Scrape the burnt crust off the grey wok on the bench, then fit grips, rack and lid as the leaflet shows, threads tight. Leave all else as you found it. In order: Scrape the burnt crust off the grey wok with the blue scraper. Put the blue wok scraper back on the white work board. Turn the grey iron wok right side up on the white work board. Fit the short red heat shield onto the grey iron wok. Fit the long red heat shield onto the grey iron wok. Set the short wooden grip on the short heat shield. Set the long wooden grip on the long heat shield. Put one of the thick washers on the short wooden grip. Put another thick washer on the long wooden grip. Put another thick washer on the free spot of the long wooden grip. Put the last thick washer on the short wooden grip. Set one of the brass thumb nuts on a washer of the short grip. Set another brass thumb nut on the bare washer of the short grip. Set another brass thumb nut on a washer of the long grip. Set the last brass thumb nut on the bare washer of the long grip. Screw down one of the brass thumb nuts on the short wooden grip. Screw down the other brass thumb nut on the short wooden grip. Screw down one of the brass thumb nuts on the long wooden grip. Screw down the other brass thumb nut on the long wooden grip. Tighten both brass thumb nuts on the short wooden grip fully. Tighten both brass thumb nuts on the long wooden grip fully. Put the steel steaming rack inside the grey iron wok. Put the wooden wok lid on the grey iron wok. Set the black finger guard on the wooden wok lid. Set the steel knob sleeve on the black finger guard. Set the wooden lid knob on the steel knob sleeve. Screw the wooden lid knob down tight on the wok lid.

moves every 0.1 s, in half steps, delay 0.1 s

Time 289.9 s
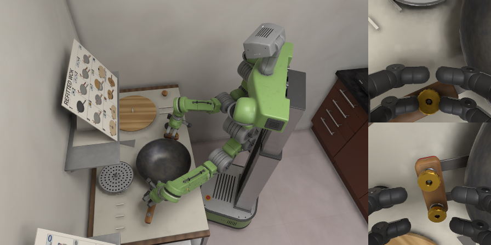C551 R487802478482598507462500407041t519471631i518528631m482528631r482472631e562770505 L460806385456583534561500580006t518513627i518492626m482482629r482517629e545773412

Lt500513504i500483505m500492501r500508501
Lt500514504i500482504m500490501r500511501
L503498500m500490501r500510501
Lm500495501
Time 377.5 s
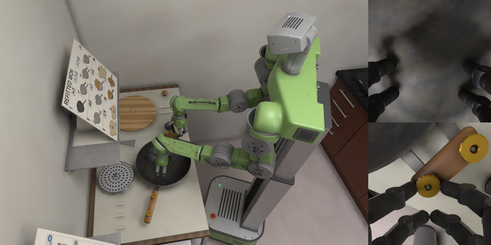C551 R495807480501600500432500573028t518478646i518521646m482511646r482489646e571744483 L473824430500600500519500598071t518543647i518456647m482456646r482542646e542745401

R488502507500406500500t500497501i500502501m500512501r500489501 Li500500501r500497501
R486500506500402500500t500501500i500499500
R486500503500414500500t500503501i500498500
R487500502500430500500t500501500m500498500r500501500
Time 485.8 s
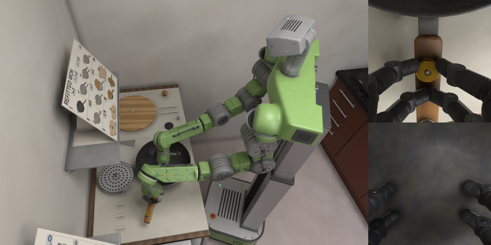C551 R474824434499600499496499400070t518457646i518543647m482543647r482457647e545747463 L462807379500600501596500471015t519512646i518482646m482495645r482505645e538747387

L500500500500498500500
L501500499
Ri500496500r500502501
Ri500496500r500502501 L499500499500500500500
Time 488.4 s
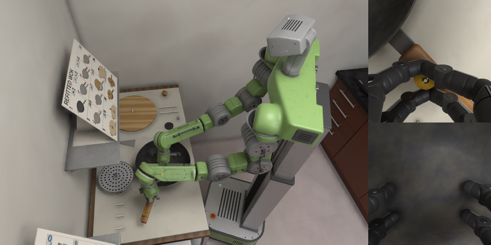C551 R475824434498600499496499400069t518457646i518542646m482543647r482457646e545747463 L460806381500600500553500415000t519496639i518490644m482495646r482505646e536748388

Ri500495501 L493462496i500530481
Rr500498502 L493462496t500496498i500524486m500528482r500472482
L497478500t500512504i500506496m500505495r500495495
Ri500496501 Lt500526506i500489500m500484500r500516500
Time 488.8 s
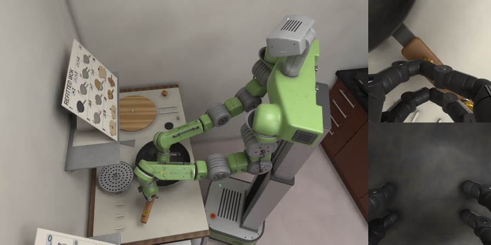C551 R474824434499600499496499400068t518457646i518542646m482543646r482456646e545747463 L459800380500600500553500415000t519496639i518489645m482495646r482505646e536746387

Ri500497501 Lt500526507i500486501m500480501r500520501
hold
Lr500509501
Ri500498501r500499502
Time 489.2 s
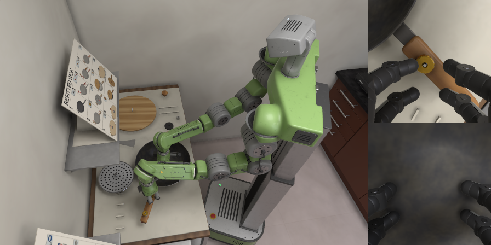C551 R474824434499600500496500400068t518457646i518542646m482543647r482456646e545747463 L459799380500600500553500415031t519524647i518477646m482477646r482523646e535745387

hold
Rr500500502 Li500499500
hold
Ri500498502
hold
Ri500499502 L499498501
R509528508i500499501 L499494501
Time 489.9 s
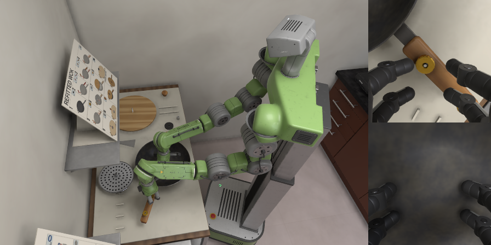C551 R474824434499600500496500400069t518457646i518542647m482543647r482457647e545746463 L459799380500600500553500415034t519525647i518475646m482475647r482525646e535745387

L499488501
L500478503
L500468503
Ri500499501 L499468501
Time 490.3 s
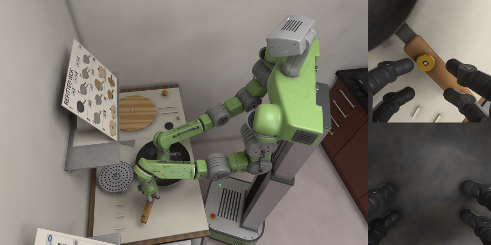C551 R474824434499600500496500400069t518457646i518543647m482543647r482457647e545746463 L459797380500600500553500415034t519525647i518475646m482475647r482525646e535744387

L499478501
L499488501
Rr500498501
hold
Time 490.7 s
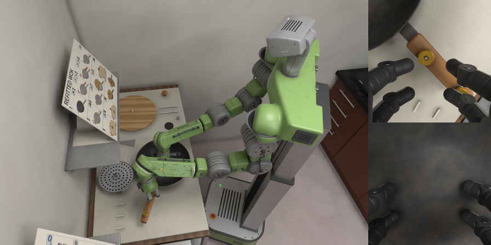C551 R474824434499600500496500400069t518457646i518543647m482543647r482457647e545746463 L459792380500600500553500415034t519525647i518475646m482475647r482525646e535742387

hold
L500500500500492500500
L499502499500484500500
Ri500500501 L498504496500468500500
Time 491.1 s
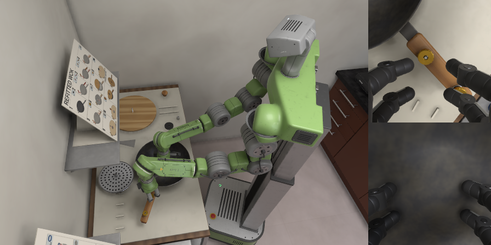C551 R474824434499600499496499400069t518457646i518542647m482543647r482457647e545746463 L460792380500600500556500417034t519525647i518475646m482475647r482525646e535742387

L498504493500454500500
L500504492500440500500
L498506490500432500500
L497506489500428500500
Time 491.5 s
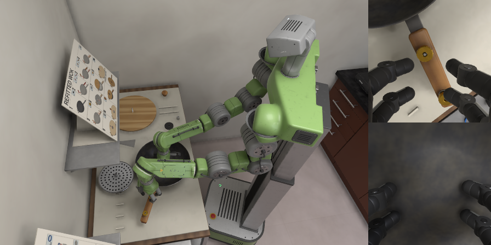C551 R474824434499600499496499400069t518457646i518543647m482543647r482457646e545747463 L459793378500600500584500446034t519525647i518475646m482475647r482525646e535740387

L497506489500426500500
L497504489500426500500
L500504489500426500500
Rr500497501 L500506489500426500500
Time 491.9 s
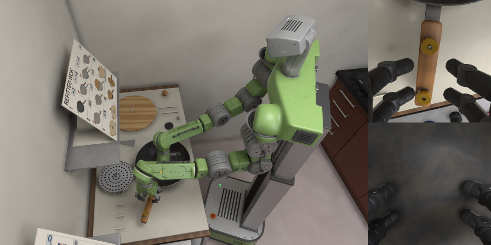C551 R474824434499600499496499400069t518457646i518543647m482543647r482457646e545747463 L459794375500600500600500496034t519525647i518475646m482475647r482525646e535737386

Ri500501500 L498506487500426500500
L497506489500426500500
L497504489500426500500
L500506489500426500500
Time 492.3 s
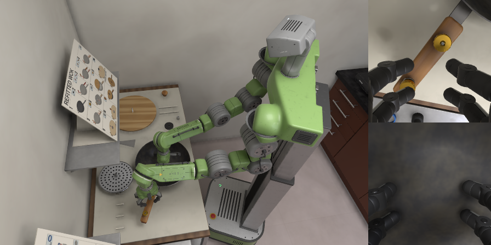C551 R474824434499600500496500400069t518457646i518543646m482543646r482457646e545747463 L459795372500600500591500541034t519525647i518475646m482475647r482525646e535735385

Rr500497502 L500506489500426500500
Ri500501501m500499500 L498506490499426499500
L497504489499424499500
L497506489500426500500
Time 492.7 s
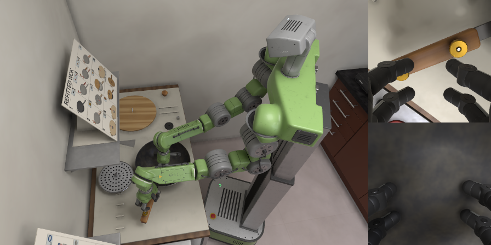C551 R474824434499600500496500400069t518457646i518543646m482543646r482457646e545747463 L459796370500600500559500581034t519525647i518475646m482475647r482525646e534733384

Ri500501502 L500506489500426500500
L500506489500426500500
L497504489499426501500
L497506489499426501500
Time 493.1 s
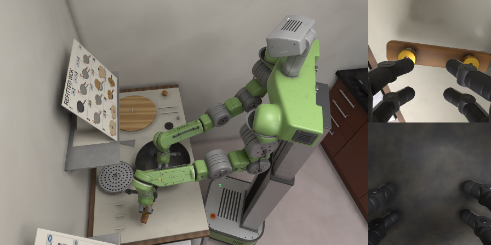C551 R474824434499600500496500400069t518457646i518543646m482543646r482457646e545747463 L459797367500600500503500600034t519525647i518475646m482475647r482525646e533732383

L498506490499426499500
L498506490500428500500
Rr500496502 L498506490500434500500
L500506492500446500500
